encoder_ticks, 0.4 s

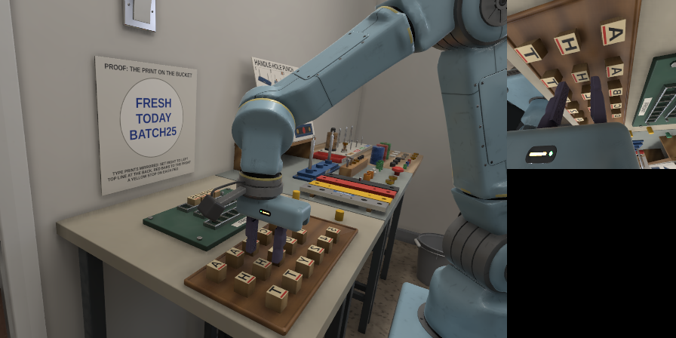R joints -43 17 -3 112 -15 60 113, 388 280 53, 0 -1 -100, 100 1 0, 35. Torso joints 331. Camera 170 663 291, 50 -83 -25, -84 -53 8
1556,2241,2011,3323,1874,2727,3338,35,331

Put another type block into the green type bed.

1554,2251,2012,3339,1884,2696,3350,35,331
